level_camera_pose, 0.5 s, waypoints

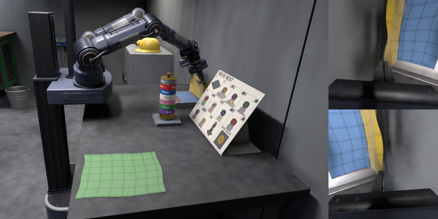R 255 397 1513, 43 90 9, 88 -44 20, 2. L 214 396 1694, 43 90 10, -88 44 -20, 3. Base. Camera 552, 2 37 93, 100 -5 0
R564599628543590509588456520002 L554599674543590510412544480003 B500500500

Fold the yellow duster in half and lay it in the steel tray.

R562601628542590510588457521000 L552601673543590510412544480000
